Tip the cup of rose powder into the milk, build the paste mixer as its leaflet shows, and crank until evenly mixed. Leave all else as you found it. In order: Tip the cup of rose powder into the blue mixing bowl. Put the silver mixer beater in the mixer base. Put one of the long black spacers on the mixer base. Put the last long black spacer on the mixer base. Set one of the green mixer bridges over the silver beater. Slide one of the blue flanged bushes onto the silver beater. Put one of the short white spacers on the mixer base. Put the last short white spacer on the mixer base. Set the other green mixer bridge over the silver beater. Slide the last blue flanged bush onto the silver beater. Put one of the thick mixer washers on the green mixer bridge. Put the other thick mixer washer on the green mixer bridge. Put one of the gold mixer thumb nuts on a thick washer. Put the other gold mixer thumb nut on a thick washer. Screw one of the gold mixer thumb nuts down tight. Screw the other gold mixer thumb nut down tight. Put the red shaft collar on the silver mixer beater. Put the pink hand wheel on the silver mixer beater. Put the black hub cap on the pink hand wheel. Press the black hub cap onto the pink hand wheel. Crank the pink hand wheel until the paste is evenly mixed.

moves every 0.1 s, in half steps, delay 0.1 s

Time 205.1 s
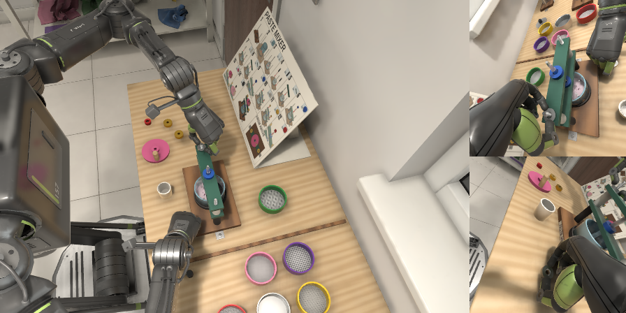C558 R467726328500600502510498599010t517529606i518562608m506544566r490541558l478540553e461660230 L482691379492600505423490563009t517471607i518438608m506455564r490458557l478459552e422644453

R498480499i501495498r500501499 L498498499
R498480499
R498478499
R500480500
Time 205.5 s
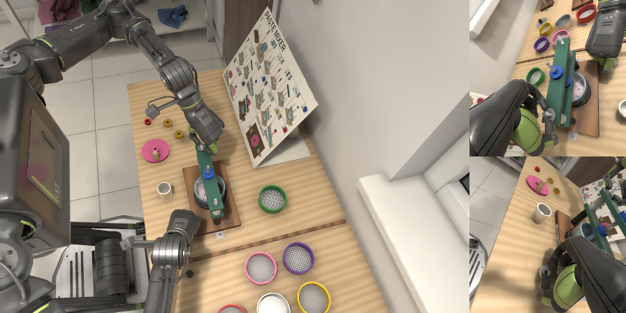C558 R467722328500600502510498600010t517529607i518562608m506545565r490542558l478541552e461659229 L482691379492600505423490563009t517471607i518438608m506455564r490458557l478459552e422644453

hold
R498496501
hold
hold
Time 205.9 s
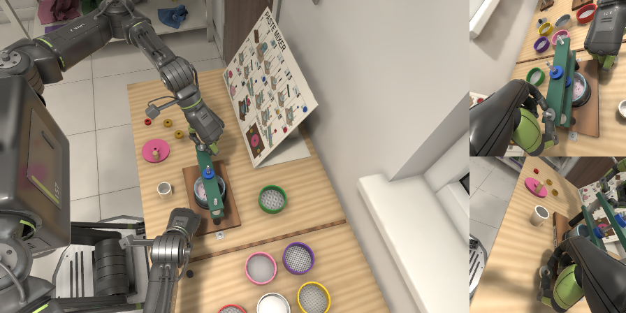C558 R467721328500600502510498599009t517529607i518562608m506545565r490542558l478541552e462658229 L482691379492600505423490563009t517471607i518438608m506455564r490458557l478459552e422644453

R500488494 Li501504498
R501474488500502500500 Lt500499499i500501499
R508452479500506500500 Lt500501500i500499500
R512434470500508500500 Lt500504500i500497500
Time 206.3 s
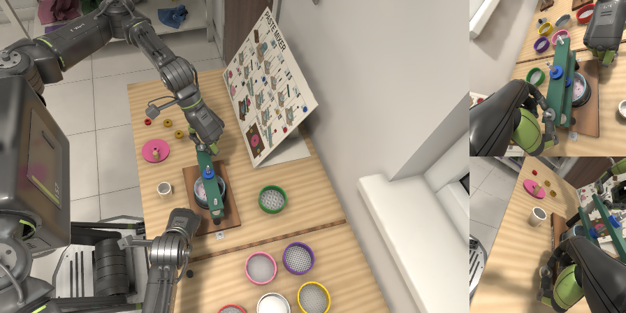C558 R468715325500600502512498599009t518529607i518562608m506545565r490542558l478541552e460654226 L482691379492600505423490563010t517471607i518437608m506455564r490458557l478459552e422644453

R518422463500508500500 Lt499506501i499495500
R521416460498508499500 L498496499t500506500i499491499m500501504r500502503l501502502
R525412461498508499500 L498486499i499494500m500501507r500503504l500502505
R526414464500508500500 L498474501t500501499m500501507r500503504l500501505
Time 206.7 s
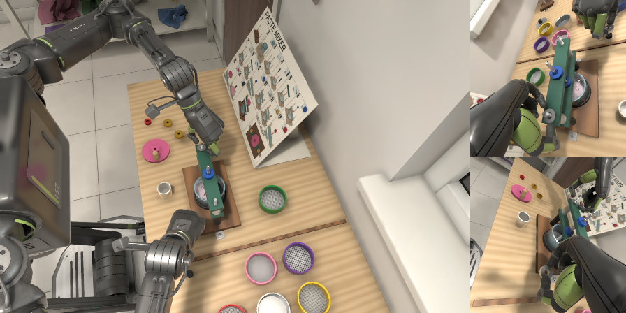C558 R473697317501600502518498598009t518529607i518562608m506545565r490542558l478541552e454644219 L481690379492600505423490563020t517478607i517429608m506456568r490460560l479461554e422643453

R532422471500510500500 L491460512m500500505r500500505l500500503
R542434482500510500500e497472495 L479452525501496498500m500500503l501500502
R556454500500510500500 L463462546499494496500r500499503
R568472518499510502500 L449480567497492495500m500500501r500500502l500500502
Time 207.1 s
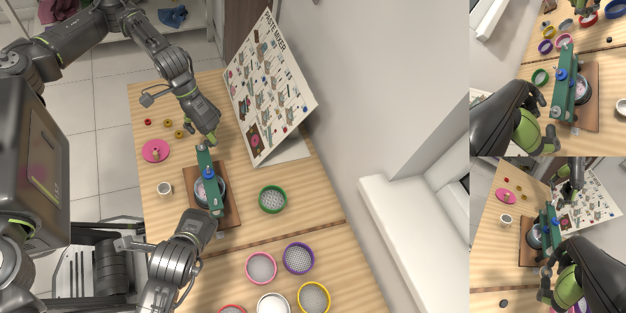C558 R483683313501600503526497597009t518529607i518562608m506545565r490542558l478541552e453639217 L477681384493600505421492561020t517478606i517429608m506457574r490460565l479461558e416639457

R563488542499510502500 L440494579497490495500
R551496559501510498500 L436504584497488495500l500500501
R527498571499510498500 L434514584497488495500
R500500577499510498500 L435524580497488495500
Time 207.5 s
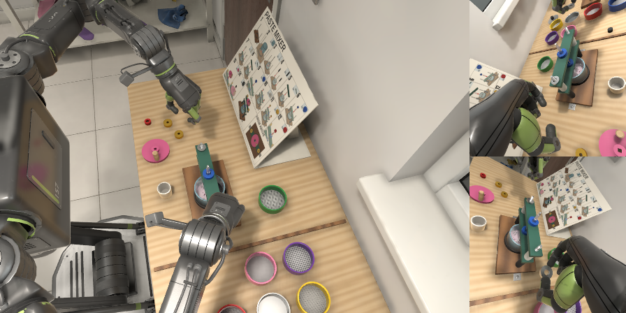C558 R494682322500600502532498595009t518529607i518562608m506545565r490542558l478541552e462640225 L466682400497600503417496555020t517478606i517429608m506457574r490460566l478461559e397639464

R486504567501508498500 L439540575497488495500
R485508550 L444552572498488493500
R489508526500502500500 L450554565498490493500
R495506509 L456552555497490495500
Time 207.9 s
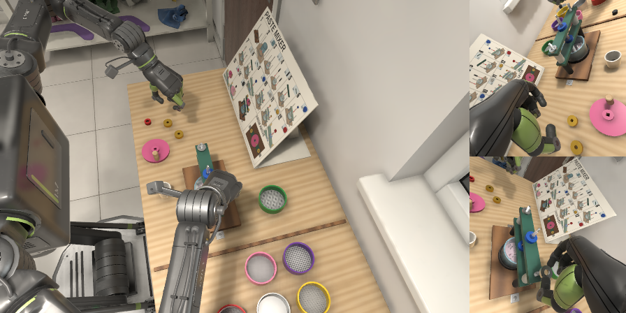C558 R492683336500600502536498593009t518529607i518562608m506545565r490542558l478541552e472642238 L452693419502600500412502547020t517478606i517429608m506457574r490460566l478461559e363636465

L469540539499492498500
L479526523501494498500
L489512510
R499500498 L496502501500500500500
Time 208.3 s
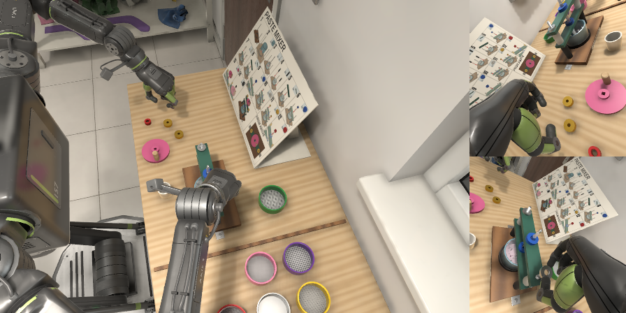C558 R492684336500600502536498593009t518529607i518562608m506545565r490542558l478541552e472642238 L447700425504600499410504543020t517478606i517429608m506457574r490460566l478461559e356634464

hold
R499498498
hold
hold
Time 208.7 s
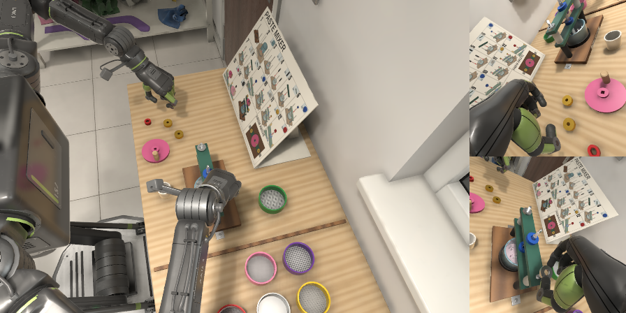C558 R492684336500600502536498593009t518529607i518562608m506545565r490542558l478541552e472642238 L447700425504600499410504543020t517478606i517429608m506457574r490460566l478461559e356634464

L501496498
R499498496
Re499494498 L501498498
hold
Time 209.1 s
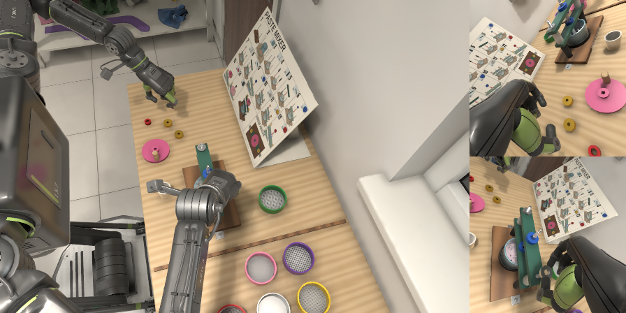C558 R492684336500600502536498593009t518529607i518562608m506545565r490542558l478541552e472641238 L447700425504600499410504543020t517478606i517429608m506457574r490460566l478461559e356634464

hold
L499498498
Lt500500501i500499502m500500501
Lt501505509i500492510m499499512
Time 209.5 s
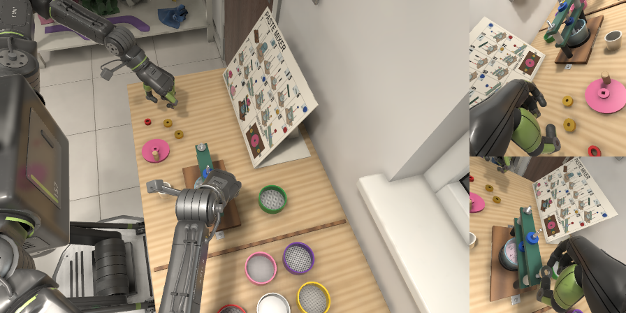C558 R492684336500600502536498593009t518529607i518562608m506545565r490542558l478541552e472641238 L447700425504600499410504543020t517478606i517428609m506457574r490460566l478461559e356634464

Lt502517516i501479516m498487533
Lt499528515i504473513m499456546
Lt500527507i505477505m501443536
Lt498517501i506489500m502459515
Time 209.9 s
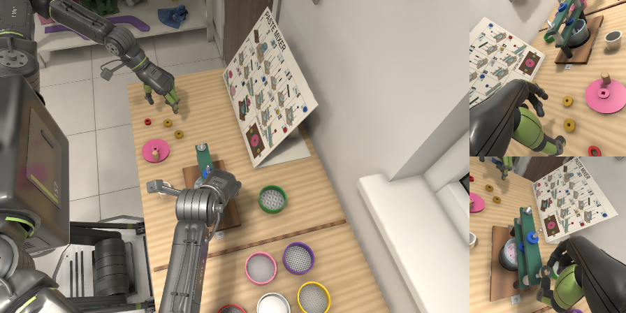C558 R492684336500600502536498593009t518529607i518562608m506545565r490542558l478541552e472641238 L447700425504600499410504543082t517505624i520398625m505418624r490460566l478461559e356634464

Lt498508499i504496499m502476502
hold
Li500499500
L499504498t500488501i500511501m500510499
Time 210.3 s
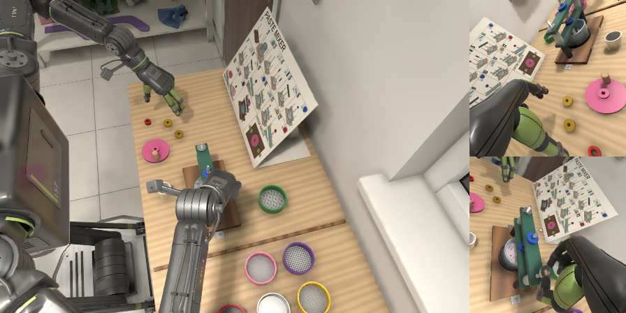C558 R492684336500600502536498593009t518529607i518562608m506545565r490542558l478541552e472641238 L447700425504600499410504543096t515512623i524394624m507394626r490460566l478461559e356634464

R498498499498500499500 L499516498t500483501i500512501
R500498500495500503500 L498532499t500485501i500512500m500511500
R501500498493500504500 L498546499t500488500i500511500m500512500
R501502498492500506500 L499546498t500486500i500512500m500512500
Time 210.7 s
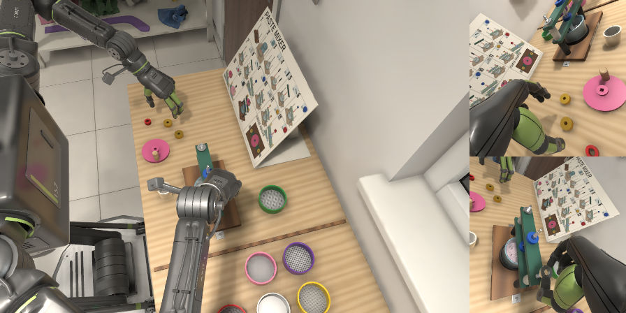C558 R492684336499600499536502593009t518529607i518562608m506545565r490542558l478541552e473641239 L447707425504600499410504543069t515494624i524410626m506409625r490460566l478461559e358635464

R500502500490500506500 L499536498t500488500i500512500m500512500
R500502500490500506500 L499520498t500496500i500506500m500510500
R500502500493500504500 Lt500498500i500505500m500505500
R500506500495500503500 Lt500501500i500501500m500501500
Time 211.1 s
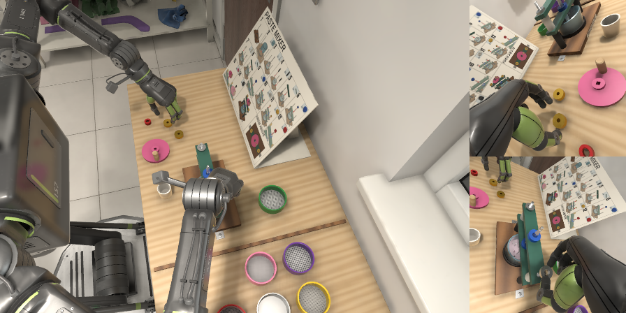C558 R492685336495600492536509593009t518529607i518562608m506545565r490542558l478541552e475640242 L447713424504600499410504543048t515484624i524421626m506422625r490460566l478461559e360636465

R499510498 Lt500495499i500504499m500502499r500500498l500500499
R499512498 Lt500499500i500501500m500501500r499500500l501500500
R499514498 Lt500495500i500503500m500504500r500500499l501500499
R499516498 Lt500499500i500501500m500501500r500500501l500500501
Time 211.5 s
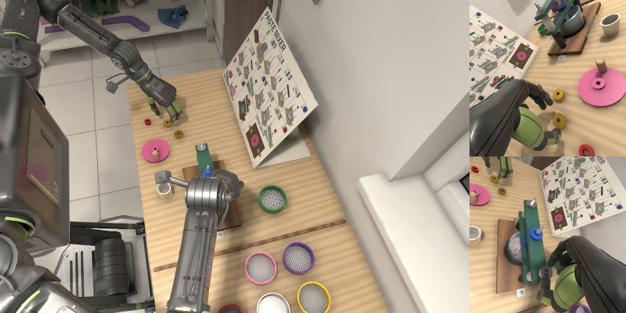C558 R492688336494599491536511593010t518529607i518562608m506545565r490542558l478541552e476641243 L447712424504600499410504543042t515481624i524424625m506424625r490460565l479461559e360636465

R499518498 Lt500501500i500499500
R499514498 Li500499500m500499500l500500501
R499508498
R499504498
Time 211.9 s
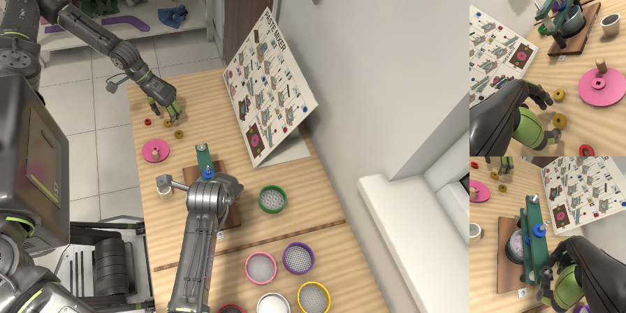C558 R492691336494599491536511593010t518529607i518562608m506545565r490542558l478541552e475643243 L447712425504600499410504543043t515482624i524424625m506424625r490460566l478461560e360636465

hold
hold
hold
Rt499502499i500497499 L499506498
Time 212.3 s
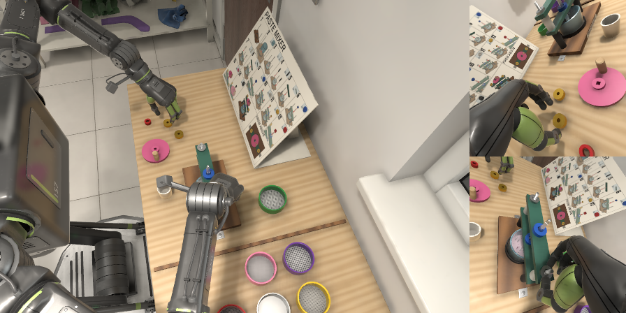C558 R492692336494599491536511593010t518529607i518562608m506545565r490542558l478541552e475643243 L447712425504600499410504543043t515482624i524424625m506424625r490460566l479461560e360636465

Rt499500500i500499500 L500514500
Rt500498500i500502500 L500522500
Rt500495501i500505500 L498526499
Rt500492499i499510499m500499502r500500502l500500502 L499526498
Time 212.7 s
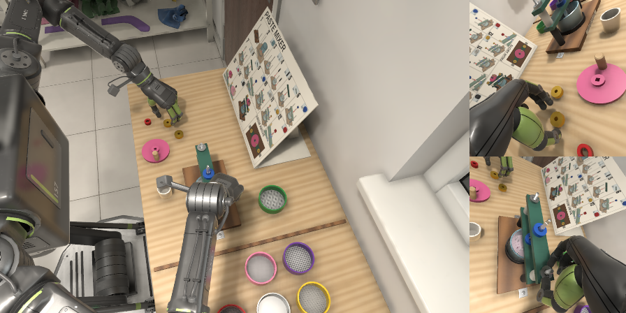C558 R492692336494599491536511593013t517527607i518565608m506545565r490542558l478541552e475643243 L447717425504600499410504543043t515482624i524424625m506424625r490460566l479461560e362638465

R499496498t500495499i499507499m500499505r500499504 L499522498501500498500
R499486498m500500506l501497503 L499514498
R499474496m500500506r500500504l501498503 L499506498t500494500i500506500m500506500
R501462488500502500500m500500504r500501503l501499503 Lt500488500i500512500m500512500
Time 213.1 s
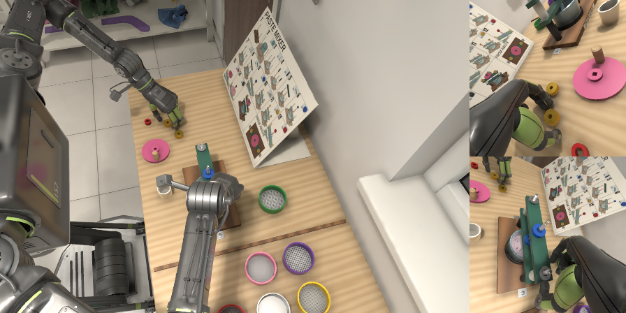C558 R492690336494599491536511593021t517522606i517572607m506544570r490541561l479539555e475643243 L447721425504600499410504543043t515482624i524425625m506424625r490460566l479461560e363639465

R503454474501504498500m500500503r500500502 Lt500488500i500512500m500512500
R508458448503504497500r500500502l500500502 Lt500499500i500501500m500501500
R514470425505506497500l500500502e456482432 Lt500495499i499501499m500501499r500500499l500500499
R518482410505508497500r500499501 L499498498t501489497i499504498m500503498r500500497l501500497
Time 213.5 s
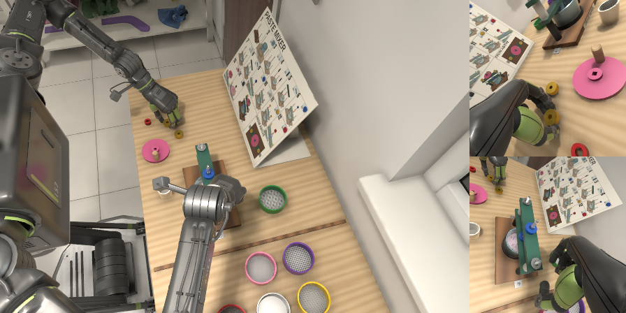C558 R494681328495600492539509592021t517522606i517572607m506544574r490541565l479539558e472639238 L447721425504600499410504543027t515474625i524433626m506433625r490460566l479461560e364639465

R518488401505510497500r500499501l500500501 Lt501487496i499506498m500505497
R519490399505510495500 Lt501489497m500505498r500500497l501499497
R519490399505510495500 Lt501488497i499508498m499507498r500500497
R517490405505508497500 Lr500500497l500500498
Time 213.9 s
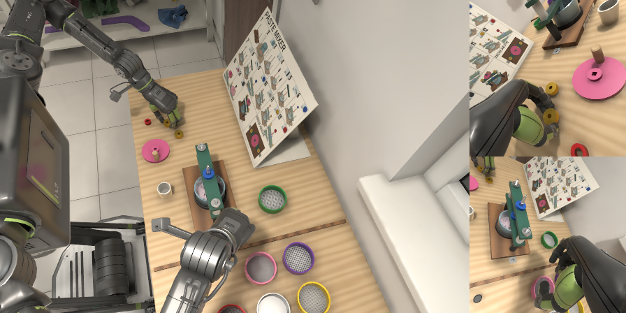C558 R498679307498600497546504589021t517522606i517572607m506544574r490540566l479539559e458638221 L447721425505600499410504543023t516472624i524433625m507434624r490460562l479460556e363639465

R516492417505508497500 Lr500500497l500500498
R512494441
R507496465501504498500 Li499507499m500505499r500499497l500499498
R504498485
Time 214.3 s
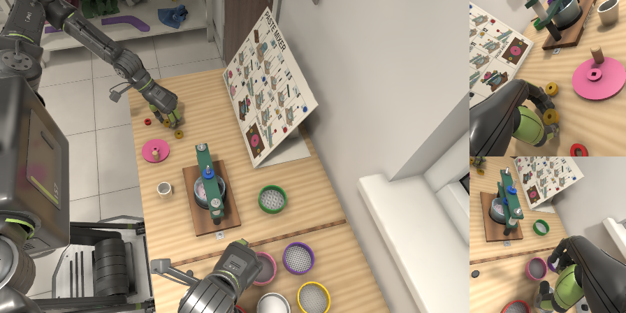C558 R501677290500600500551500586021t517522606i517572607m506544574r490540566l479539559e443637211 L447721424505600500410504543023t516472624i524434625m506435625r490460559l479460553e363639465

R501498496500500500500
Lt500487497r500499499l500499498
hold
hold
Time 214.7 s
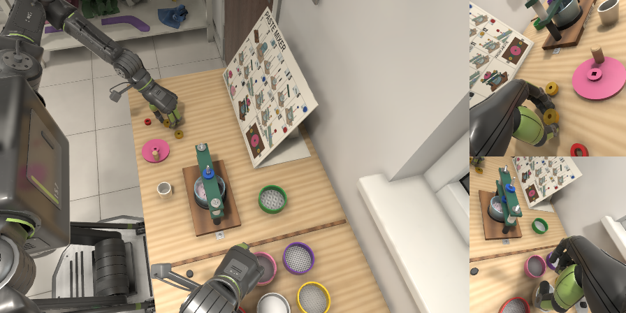C558 R502677290500600500551500586021t517522606i517572607m506544574r490540566l479539559e443637211 L447721425504600500410504543023t515472624i524434625m506434625r490459557l478459551e363639465

Lr499499499
hold
R498500501 L499498502
hold
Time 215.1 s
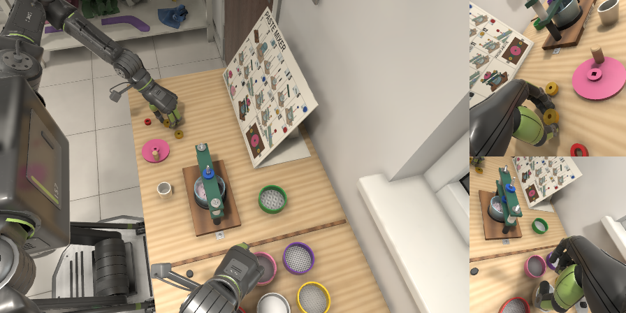C558 R502677290500600500551500586021t517522606i517572607m506544574r490540566l479539559e443637211 L447721425504600499410504543023t515472624i524434625m506434625r490458556l478458551e363639465

hold
hold
L500492500
L501482498
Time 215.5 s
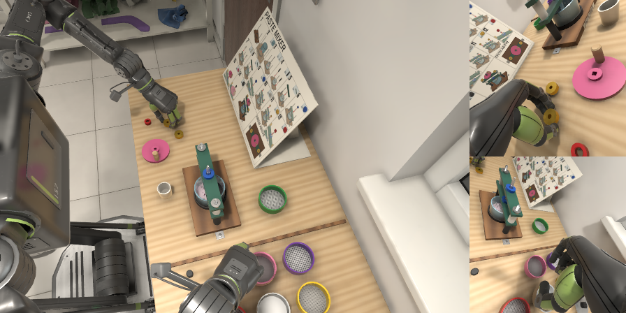C558 R501677290500600500551500586021t517522606i517572607m506544574r490540566l479539559e443637211 L447721425504600499410504543023t515472624i524434625m506434625r490458556l478458551e363639465

L505464491500504500500
L511444482500510500500
L517428474500514500500
L524418465500518500500
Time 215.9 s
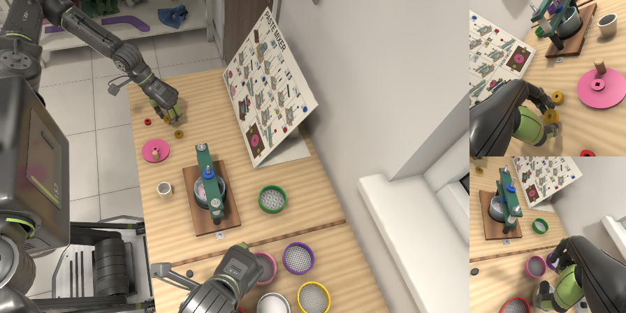C558 R501677290500600500551500586021t517522606i517572607m506544574r490540566l479539559e443637211 L450709421505600499413504549023t515472624i524434625m506434625r490458556l478458551e363638465

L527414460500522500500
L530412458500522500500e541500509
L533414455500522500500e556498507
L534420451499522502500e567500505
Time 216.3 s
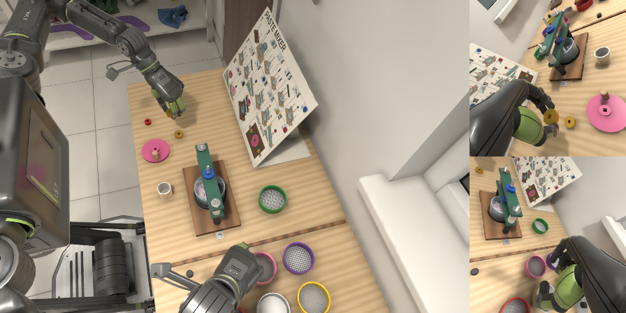C558 R501677290500600500551500586021t517522606i517572607m506544574r490540566l479539559e443636211 L456690412504600499422504563023t515472624i524434625m506434625r490458556l478458551e372638466

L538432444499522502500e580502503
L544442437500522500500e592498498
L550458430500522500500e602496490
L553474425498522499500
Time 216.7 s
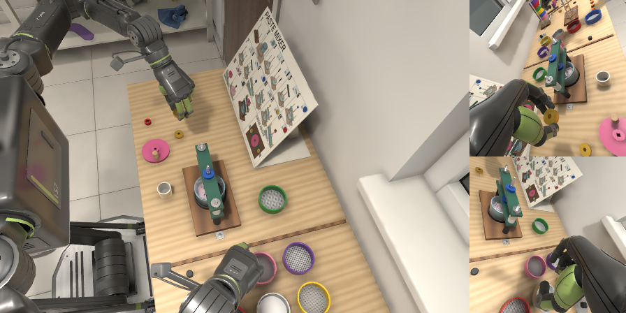C558 R501678290500600500551500586021t517522606i517572607m506544574r490540566l479539559e443636211 L466678398503600498434503575014t515466623i523438625m506437624r490458556l478458551e392638466

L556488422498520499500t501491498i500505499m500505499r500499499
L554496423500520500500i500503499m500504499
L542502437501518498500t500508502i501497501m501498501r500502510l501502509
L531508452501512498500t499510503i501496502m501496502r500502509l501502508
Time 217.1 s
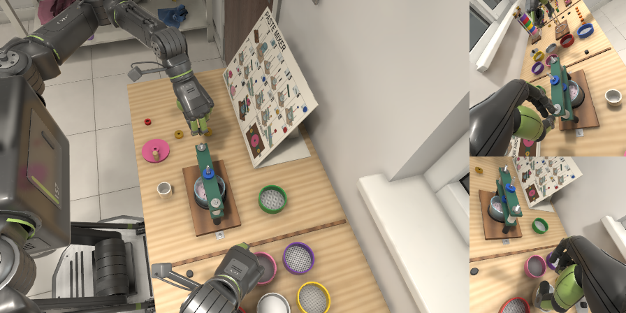C558 R502678290500600500551500586021t517522606i517572607m506544574r490540566l479539559e443637211 L478677382503600498446503584003t516459622i523442624m506441623r490458558l478459553e414639458

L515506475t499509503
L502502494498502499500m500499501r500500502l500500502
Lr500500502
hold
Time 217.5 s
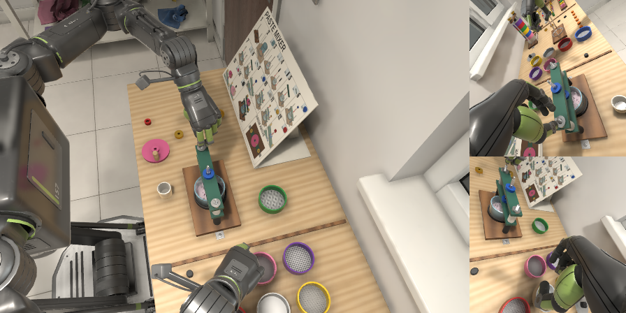C558 R502677290500600500551500586021t517522606i517572607m506544574r490540566l479539559e443637211 L480678378503600497449504586015t515468624i524438626m506438625r490459565l479461559e417640456

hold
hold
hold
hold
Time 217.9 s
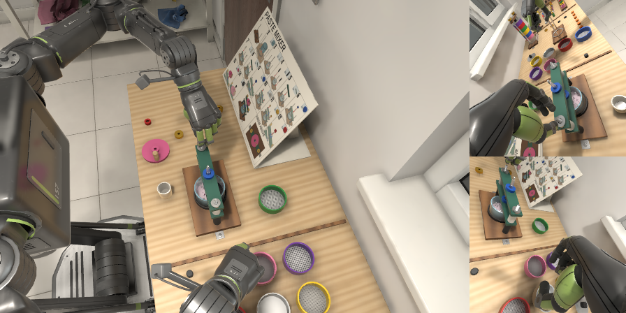C558 R502678290500600500551500586021t517522606i517572607m506544574r490540566l479539559e443637211 L480678378503600497449504586016t515469625i524438626m506438625r490459566l479461559e417640456

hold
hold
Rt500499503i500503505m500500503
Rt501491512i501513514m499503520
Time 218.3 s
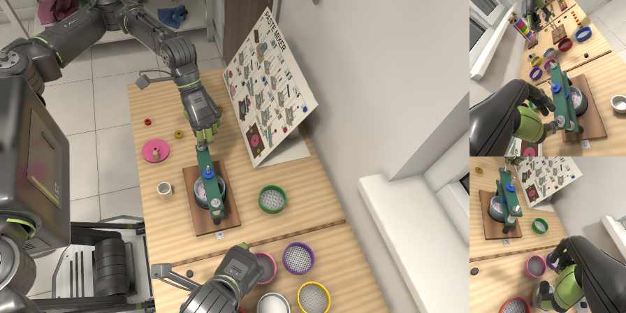C558 R502678290500600500551500586022t517522607i517573609m506544575r490540566l479539559e443637211 L480678378503600497449504586016t515469625i524438626m506438625r490459566l479461559e417640456

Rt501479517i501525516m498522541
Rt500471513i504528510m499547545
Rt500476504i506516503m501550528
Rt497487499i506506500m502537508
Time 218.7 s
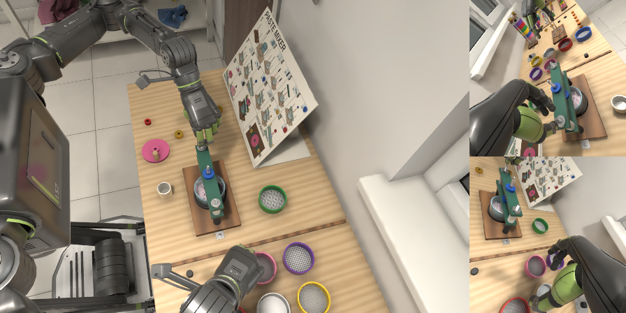C558 R502678290500600500551500586078t518496625i519602625m505577623r490540566l479539559e443637211 L480678378503600497449504586016t515469625i524438626m506438625r490459566l479461559e417640456

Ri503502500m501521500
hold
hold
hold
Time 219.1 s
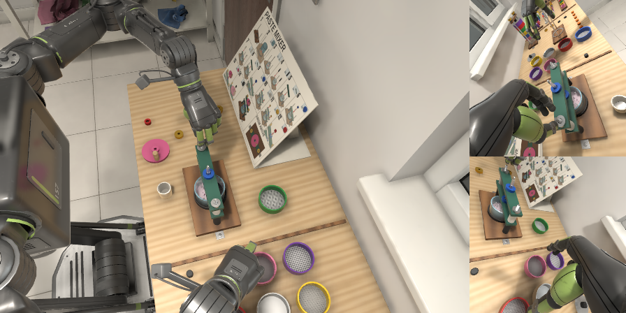C558 R502678290500600500551500586096t515488623i524605624m506606625r490540566l479539559e443637211 L480678378503600497448504586016t515469625i524438626m506438625r490459566l479461559e417640456

R492494508499496496500t500506501i500496501m500497500 L501494513500496500500t500503500i500497500m500497500
R485492519500492492500t500517501i500486501m500488500 L502488530500490500500t500514500i500486500m500486500
R476488535500488484500i500486501m500488500 L504480555500480500500t500513500
R469484548498482477500t500512500i500489500m500488500 L509478577500472500500
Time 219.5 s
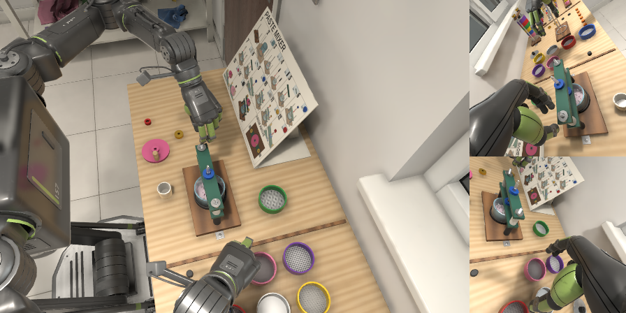C558 R500677292505600500547498588082t515500624i523595626m506598625r490540566l479539559e443636211 L481676383503600497444504583032t515476625i524430626m506429625r490459566l479461559e415639457

R464482557497478474500t500514500i500490500m500488500 L511482592500468500500
R465480561497476472500t500508500i500490500m500488500 L513492599500466500500
R473480561499476473500t500507500i500490500m500488500 L513508599500464500500
R482482561499476473500t500504500i500496500m500495500 L514522595501464498500
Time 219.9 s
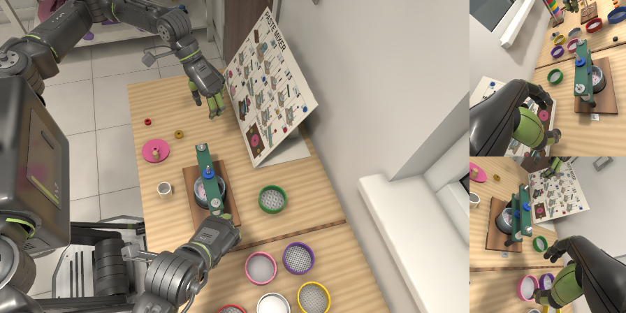C558 R493672307527596501528491596052t515514624i523580626m506581625r490540566l479539559e448637214 L484674406503600498423504563043t515482625i524424626m506424625r490459566l479461559e402638463

R492484562499476473500i500495500m500495500 L514540589502464499500e455502513
R499486566499476473500t500498500i500499500m500499500 L510556579502464501500
R500488570499476473500t500503499i500496499m500497499 L508568570500464500500
R497488574498476470500t500502500i500499500m500498500e555502550 L508576562500466500500
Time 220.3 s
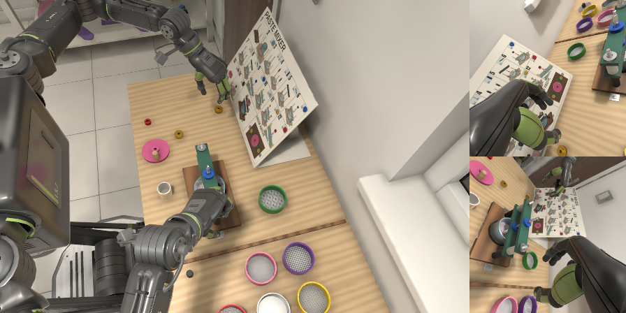C558 R494669322546589506508489599046t515516624i523576626m506577625r490540566l479539559e458638222 L487686424504600499408504540043t515482625i524424626m506424625r490459566l479461559e394640465

R492490577498476470500t500505500i500497500m500497500 L507580558501466498500
R487490579499476473500t501509499i500495499m500495499r500500497l501501498 L506582553501464498500
R480492582499476473500t500499500i500501500m501500500r500500501l501500500 L505578551502466501500
R476496583499476473500r500500501l500500501 L505568543502472501500
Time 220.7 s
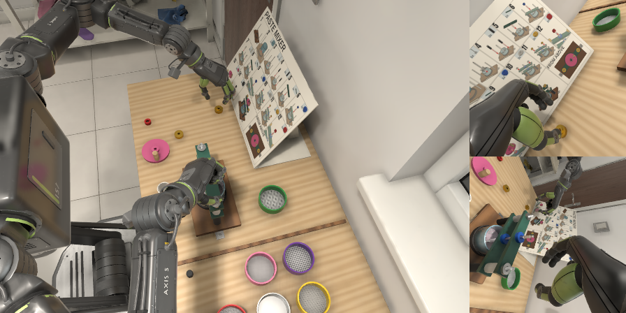C558 R492667340562577515487491599035t516523624i523572625m506573625r490540564l479539558e471640235 L489705437504600500401504514043t515482625i524424626m506424625r490459566l479461559e392646465

R468498582499476473500m500503501 L502548530501480498500
R462498581499476471500 L502528517501488498500
R453500576499476471500 L500512506502494501500
R447502573499476473500 L498502499
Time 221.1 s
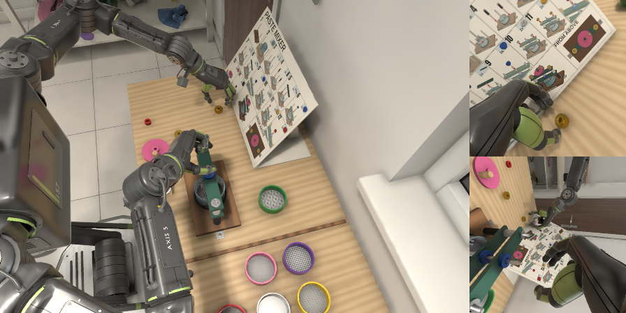C558 R486667357572564525470497595043t515518624i523576626m506576626r490540566l479539560e478642248 L490713442504600500400504504043t515482625i524424626m506424625r490459566l479461559e392648465

R445506568499476473500e525508579
R444510562498476470500e519508575
R442516553498476470500
R442524547499474473500
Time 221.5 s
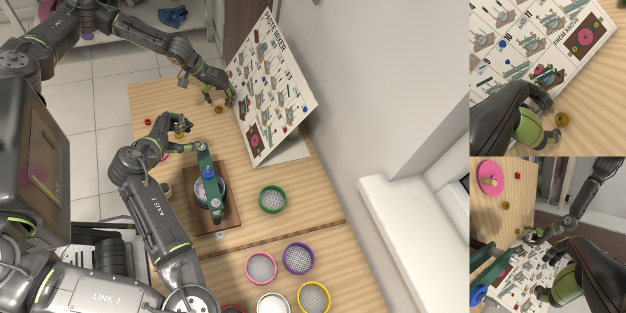C558 R473669375579547539452508587043t515518624i523576626m506576626r490540566l479539560e484646270 L490713442504600501400504503043t515482625i524424626m506424625r490459566l479461559e392648464

R444530539499474473500
R445536529499476473500
R448542517499476473500
R452548508499476473500
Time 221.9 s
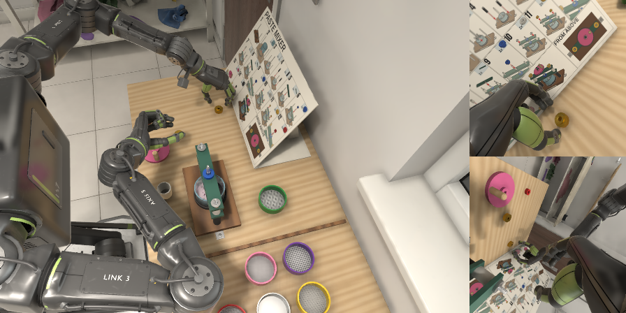C558 R461676382579530554440521577043t515518624i523576626m506576626r490540566l479539560e484654280 L490713442504600501400504503043t515482625i524424626m506424625r490459566l479461559e392648464

R454554500497476472500
R458556495497476472500
R462554494498476475500
R468548496498480477500
